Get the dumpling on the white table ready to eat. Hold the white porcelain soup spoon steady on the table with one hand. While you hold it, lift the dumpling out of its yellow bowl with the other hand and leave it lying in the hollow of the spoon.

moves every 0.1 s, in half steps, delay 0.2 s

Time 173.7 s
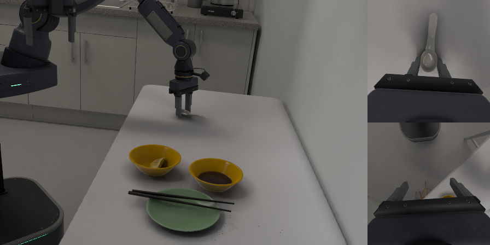C523 R413567534500600500575500566110e336494533 L511637599507600494432500427042e451528626

L478498494500562500500e502508529
L478498494500562500500e503508521
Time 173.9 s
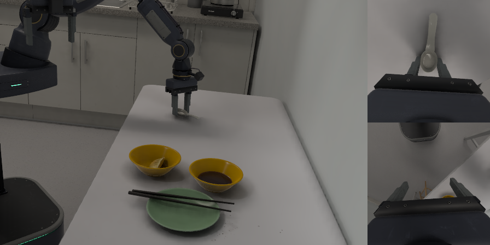C523 R413567534500600500575500566110e336494533 L508637599505600492417500444042e451528628

L479496491500562500500
L480498488500562500500
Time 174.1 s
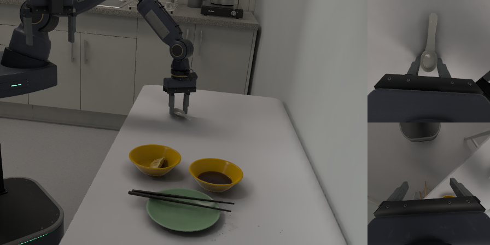C523 R413567534500600500575500566110e336494533 L506637598503600491407500464042e451528631

L482498487498560501500
L481498485498560501500
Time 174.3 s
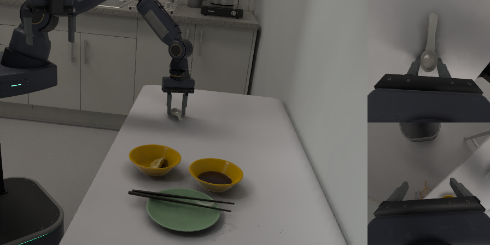C523 R413567534500600500575500566110e336494533 L504637597501600491401500488042e451529633

L481498485500560500500
L479498482500562500500
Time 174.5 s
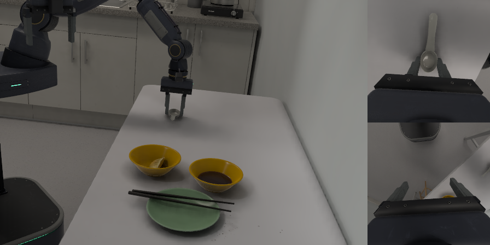C523 R413567534500600500575500566110e336494533 L503637596499600490401500511042e451529634

L480498479500562500500
L481498481500554500500
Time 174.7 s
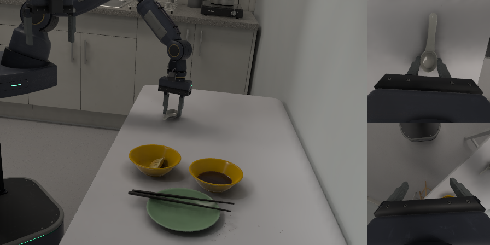C523 R413567534500600500575500566110e336494533 L501637594497600491406500533042e452530635

L483498482500544500500
L488500486499532498500
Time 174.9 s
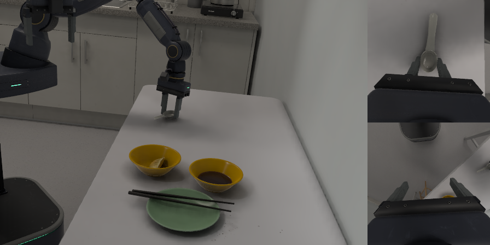C523 R413567534500600500575500566110e336494533 L499637592494600492416500554042e452531635

L491500491500520500500
L492500498500512500500
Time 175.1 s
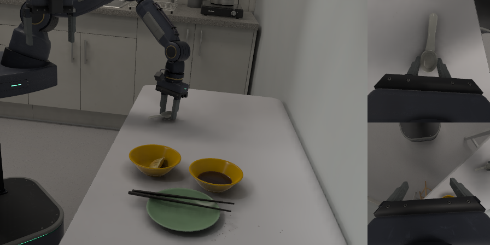C523 R413567534500600500575500566110e336494533 L497637590493600493425500566042e452532634

L495500498
hold
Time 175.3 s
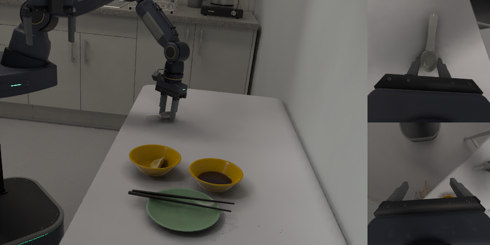C523 R413567534500600500575500566110e336494533 L497637589493600493429500571042e452532634

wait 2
L497502499500500500518
hold
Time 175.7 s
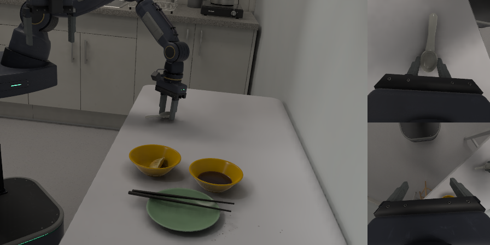C523 R413567534500600500575500566110e336494533 L496637589493600493430500572042e452532634

hold
hold
